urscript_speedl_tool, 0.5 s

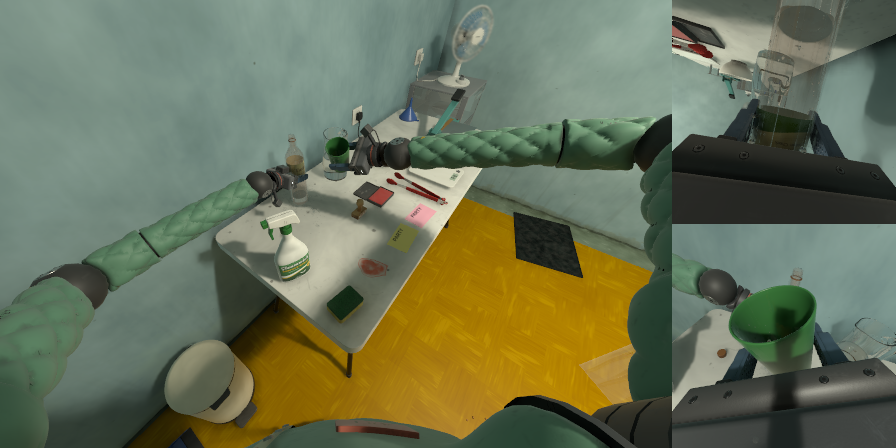R 3 439 714, -84 32 44, 31 -39 87, 66. L -150 579 818, 48 36 80, -86 1 52, 63. Camera 710, 0 73 69, 100 0 0

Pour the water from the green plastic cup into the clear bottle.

speedl(in_tool([-0.104, -0.176, -0.125, 0.47, 0.08, 0.38]), a=5) # right
rq_move(107) # right
speedl(in_tool([0.000, 0.000, 0.000, 0.00, 0.00, 0.00]), a=5) # left
rq_move(115) # left
